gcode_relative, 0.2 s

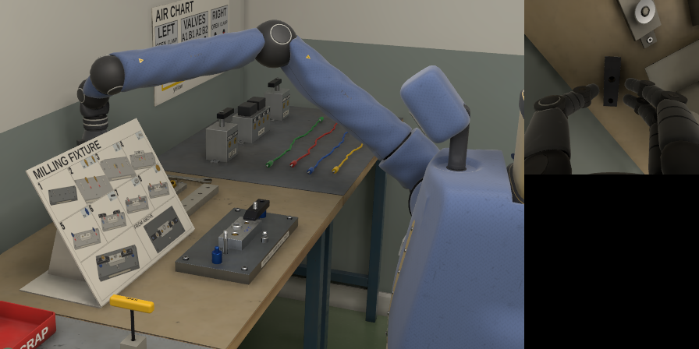R 914 -30 49, -1 1 -100, -74 67 1, 42, tips 0 -33 176, 15 31 178, -15 32 178. Base. Camera 134 1724 766, 19 -92 -33, -98 -21 2

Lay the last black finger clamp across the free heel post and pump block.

G91 G1 X0.5 Y0.1 Z-13.4 A0.0 B0.0 C0.0 S41.6
